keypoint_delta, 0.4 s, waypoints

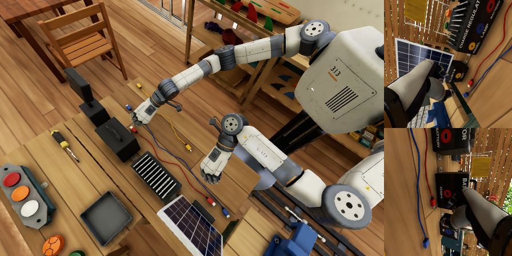R -195 715 428, -66 72 21, -29 1 -96, 17, tips 15 23 124, 16 67 125, 6 43 74, -10 40 66, -21 39 60. L 139 629 141, 28 86 -43, 84 0 54, 12, tips 16 -27 124, 16 -64 124, 6 -43 74, -10 -40 65, -21 -39 59. Base. Camera 791, 8 87 48, 100 -9 0

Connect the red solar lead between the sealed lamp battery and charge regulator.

R488519487498499495501499503t500503500i500501501m500500501r500500501l501500500 L489623468542461473536461461t499503501i499494502m500500501r500500501l500500501 B500500500
